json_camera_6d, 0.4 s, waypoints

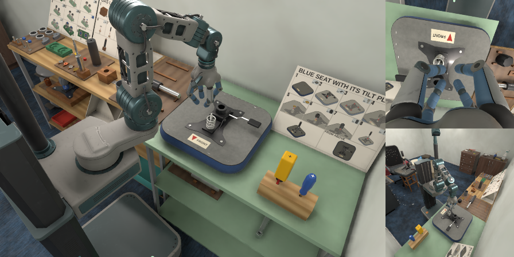R 45 -115 1100, -2 69 72, -32 -69 65, 32, tips 0 -25 158, 29 0 157, 0 26 157, -26 0 157. Base. Camera 921, 2 -69 -72
{"arm": {"position": [0.045, -0.115, 1.100], "rotation": [-0.948, 0.217, -0.232, -0.317, -0.690, 0.650], "gripper": 0.032, "thumb": [0.000, -0.025, 0.158], "index": [0.029, 0.000, 0.157], "middle": [0.000, 0.026, 0.157], "ring": [-0.026, 0.000, 0.157]}, "base": [0.000, 0.000, 0.000]}

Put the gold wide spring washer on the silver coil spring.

{"arm": {"position": [-0.049, -0.142, 1.156], "rotation": [-0.809, 0.410, -0.422, -0.588, -0.595, 0.549], "gripper": 0.023, "thumb": [0.000, -0.020, 0.156], "index": [0.021, 0.000, 0.155], "middle": [0.000, 0.018, 0.155], "ring": [-0.019, 0.000, 0.155]}, "base": [0.000, 0.000, 0.000]}
